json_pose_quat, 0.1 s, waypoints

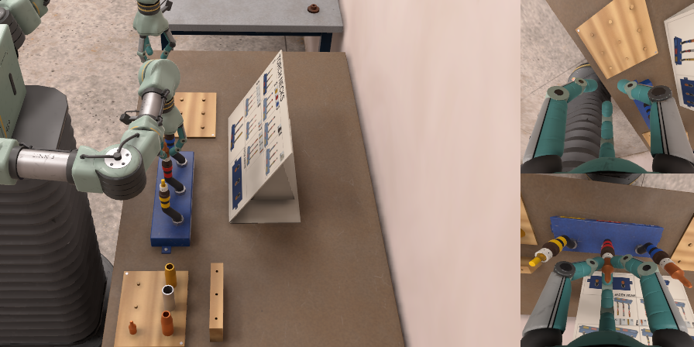R 467 -3 192, 0 0 -100, 42 91 0, 11, tips 0 -14 145, 13 7 146, -11 6 146. L 413 329 245, 0 0 -100, 100 0 0, 35, tips 0 26 146, 22 -13 146, -22 -13 146. Base. Camera 627 -1221 1375, 5 69 -72, 100 -3 3
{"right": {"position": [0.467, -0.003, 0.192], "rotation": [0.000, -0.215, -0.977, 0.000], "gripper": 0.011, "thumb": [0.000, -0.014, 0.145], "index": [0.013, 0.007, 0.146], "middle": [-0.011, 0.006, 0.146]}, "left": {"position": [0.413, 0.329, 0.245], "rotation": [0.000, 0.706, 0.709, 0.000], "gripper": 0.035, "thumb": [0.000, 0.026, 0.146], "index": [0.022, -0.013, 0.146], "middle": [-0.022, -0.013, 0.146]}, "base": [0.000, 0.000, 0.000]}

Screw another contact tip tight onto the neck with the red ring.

{"right": {"position": [0.466, -0.003, 0.192], "rotation": [0.001, -0.171, -0.985, 0.001], "gripper": 0.000, "middle": [-0.011, 0.007, 0.146]}, "left": {"position": [0.413, 0.328, 0.245], "rotation": [0.001, 0.706, 0.709, -0.004], "thumb": [0.000, 0.025, 0.146], "index": [0.022, -0.012, 0.146], "middle": [-0.023, -0.012, 0.146]}, "base": [0.000, 0.001, 0.001]}
